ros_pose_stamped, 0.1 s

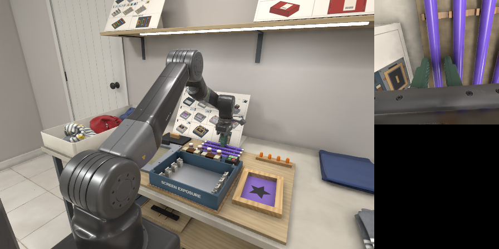R 751 -33 832, 0 0 -100, -100 0 0, 22. Base. Camera -158 -326 1286, 82 46 -34, 49 -87 0
pose: {position: {x: 0.7513, y: -0.0335, z: 0.8320}, orientation: {x: 0.706, y: -0.708, z: -0.001, w: 0.001}}
gripper: {position: 0.0219}
base: {forward: 0.0000, left: 0.0000, turn_left: 0.000}

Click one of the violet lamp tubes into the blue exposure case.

pose: {position: {x: 0.7513, y: -0.0334, z: 0.8321}, orientation: {x: 0.706, y: -0.708, z: -0.001, w: 0.001}}
gripper: {position: 0.0088}
base: {forward: 0.0001, left: 0.0000, turn_left: -0.001}
